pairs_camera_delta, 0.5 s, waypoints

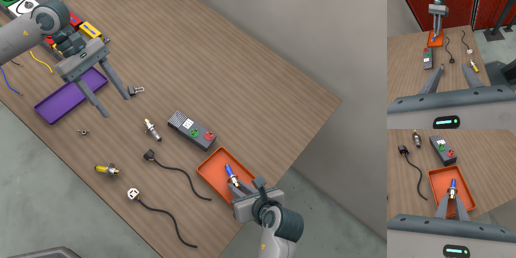R 124 168 1005, -28 -16 95, 94 -24 23, 20. L -210 -66 930, 48 75 45, -63 65 -42, 65. Camera 973, 10 -47 -88

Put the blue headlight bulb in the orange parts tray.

R: position x=+0 y=+0 z=-1 grip=+30 | L: position x=+0 y=+0 z=+0
